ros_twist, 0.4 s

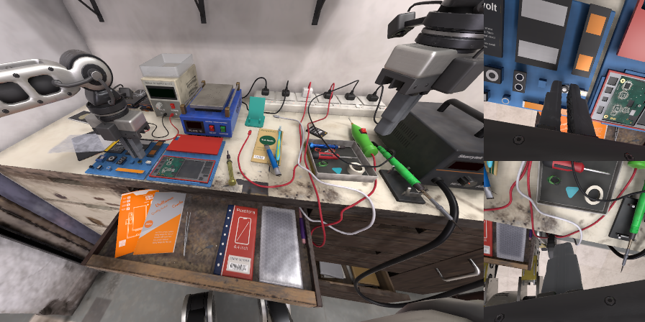R 330 -300 271, 0 0 -100, 17 -98 0, 0. L 490 230 129, 1 1 -100, -27 -96 -1, 9. Base. Head -8 45. Camera 121 -11 432, 70 -10 -71, -14 -99 0

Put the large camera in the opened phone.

right_twist: {linear: {x: 0.000, y: 0.000, z: 0.000}, angular: {x: 0.00, y: 0.00, z: 0.00}}
right_gripper: {position: 0.000}
left_twist: {linear: {x: 0.002, y: -0.136, z: -0.022}, angular: {x: 0.05, y: -0.08, z: 0.00}}
left_gripper: {position: 0.008}
cmd_vel: {linear: {x: 0.000, y: 0.000}, angular: {z: 0.000}}
head: {pan: 0.00, tilt: 0.00}
